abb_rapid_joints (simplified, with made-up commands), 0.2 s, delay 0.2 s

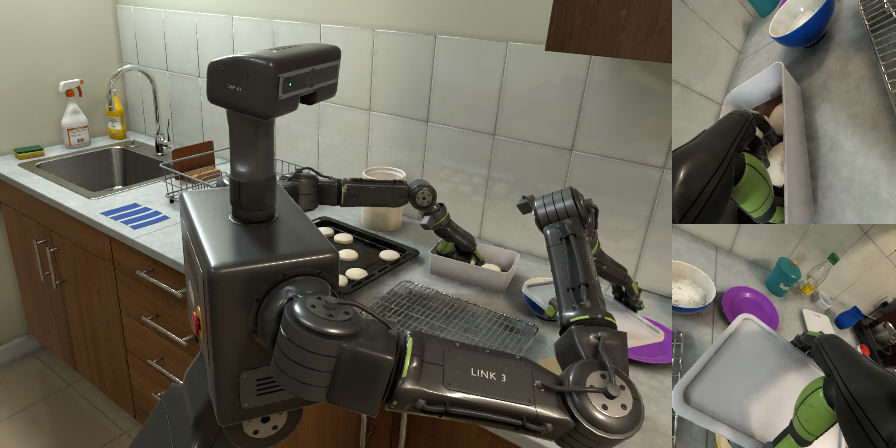R joints 77 29 -56 100 47 -101 56, 557 -123 1073, 1 -1 -100, 100 -5 1, 96, tips 17 -26 115, 21 119 115, 4 120 118, -12 119 114, -28 112 97. L joints 68 52 -69 74 83 -53 -14, 608 322 908, 2 3 -100, -86 51 0, 29, tips 16 -17 107, 16 -78 107, 6 -45 63, -10 -42 56, -22 -42 51. Torso joints 429. Base. Camera -145 -723 1575, 35 85 -40, 93 -36 3
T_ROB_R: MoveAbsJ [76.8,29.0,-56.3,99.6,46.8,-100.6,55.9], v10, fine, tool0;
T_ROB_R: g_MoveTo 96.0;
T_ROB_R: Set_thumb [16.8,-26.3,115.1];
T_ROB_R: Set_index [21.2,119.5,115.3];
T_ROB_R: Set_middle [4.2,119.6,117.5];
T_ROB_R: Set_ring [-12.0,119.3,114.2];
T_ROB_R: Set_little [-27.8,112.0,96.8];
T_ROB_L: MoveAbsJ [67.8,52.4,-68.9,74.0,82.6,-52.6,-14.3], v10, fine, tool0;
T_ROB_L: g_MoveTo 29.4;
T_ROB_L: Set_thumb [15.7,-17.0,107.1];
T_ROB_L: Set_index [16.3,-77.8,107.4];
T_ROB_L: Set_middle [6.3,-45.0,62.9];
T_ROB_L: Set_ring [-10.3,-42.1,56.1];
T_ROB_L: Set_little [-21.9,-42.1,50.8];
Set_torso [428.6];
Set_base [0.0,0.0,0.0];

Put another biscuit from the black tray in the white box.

T_ROB_R: Set_thumb [12.8,-23.3,116.1];
T_ROB_R: Set_index [22.2,110.5,119.3];
T_ROB_R: Set_middle [4.5,113.7,119.2];
T_ROB_R: Set_ring [-11.8,114.3,116.2];
T_ROB_R: Set_little [-27.7,112.1,97.1];
T_ROB_L: MoveAbsJ [69.1,52.8,-68.4,74.8,82.7,-54.5,-13.7], v80, fine, tool0;
T_ROB_L: g_MoveTo 36.6;
T_ROB_L: Set_thumb [14.7,-11.3,111.4];
T_ROB_L: Set_index [15.1,-83.7,114.8];
T_ROB_L: Set_ring [-10.3,-41.1,56.2];
T_ROB_L: Set_little [-21.1,-41.3,51.2];
Set_base [-0.1,0.0,0.0];
